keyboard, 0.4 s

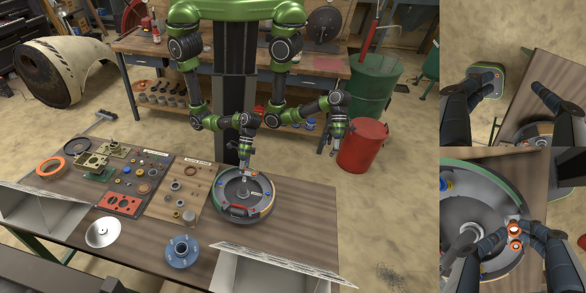R 99 889 814, 0 100 2, 29 -2 96, 16, tips 0 -17 145, 12 17 147, -12 16 146. L 503 830 877, -1 100 -1, -4 -1 -100, 61, tips 0 40 145, 12 -39 147, -12 -39 147. Base. Camera 998, -1 68 73, 100 1 0

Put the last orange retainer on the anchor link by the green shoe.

R> f17 s1 x14
